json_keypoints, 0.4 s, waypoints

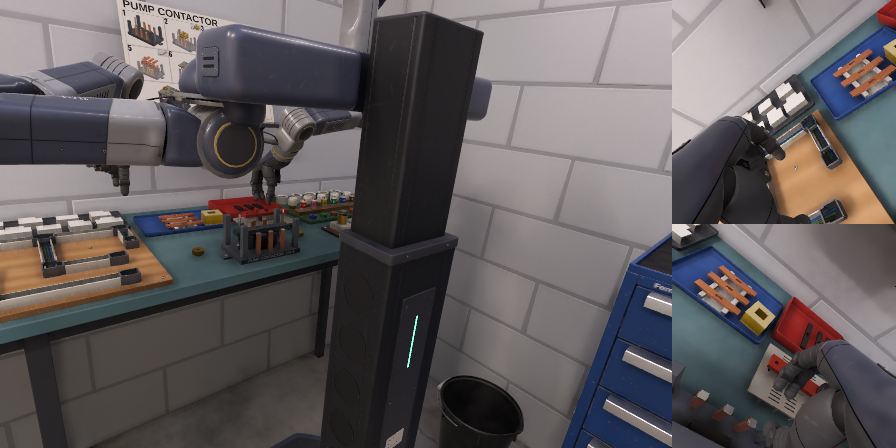R 388 -40 127, 1 1 -100, 100 -1 1, 30, tips 15 25 124, 23 70 125, 6 70 125, -10 40 66, -21 39 59. L 395 296 183, 0 0 -100, -100 -1 0, 41, tips 15 -8 124, 15 -85 125, 6 -44 74, -10 -40 66, -22 -39 59. Base. Camera -472 450 390, 71 -63 -31, -63 -77 9
{"right": {"points": [386.8, -41.0, 246.9, 362.5, -40.1, 126.7, 412.7, -40.5, 127.1], "thumb": [15.2, 24.7, 123.6], "index": [23.4, 70.2, 124.8], "middle": [6.3, 69.6, 124.8], "ring": [-10.1, 40.1, 65.7], "little": [-21.1, 38.8, 59.3]}, "left": {"points": [394.9, 296.1, 302.8, 364.4, 295.6, 182.8, 425.4, 296.4, 182.8], "thumb": [14.8, -8.4, 124.2], "index": [15.1, -84.8, 125.2], "middle": [6.3, -43.8, 74.0], "ring": [-9.7, -39.9, 66.0], "little": [-21.7, -39.0, 59.4]}, "base": [0.0, 0.0, 0.000]}

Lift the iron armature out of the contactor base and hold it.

{"right": {"points": [334.0, -5.7, 245.3, 307.3, -5.4, 125.3, 360.4, -5.3, 125.2], "thumb": [15.2, 22.7, 124.0], "index": [23.4, 71.1, 125.6], "middle": [6.3, 70.7, 125.1], "ring": [-10.6, 40.1, 66.0], "little": [-20.9, 38.9, 59.4]}, "left": {"points": [394.5, 296.7, 302.9, 364.1, 296.1, 182.9, 425.1, 297.0, 182.9], "thumb": [15.5, -8.3, 124.0], "index": [15.2, -85.2, 125.1], "middle": [6.3, -43.9, 74.1], "ring": [-9.7, -39.9, 66.1], "little": [-21.4, -39.1, 59.0]}, "base": [-0.1, 0.0, 0.000]}
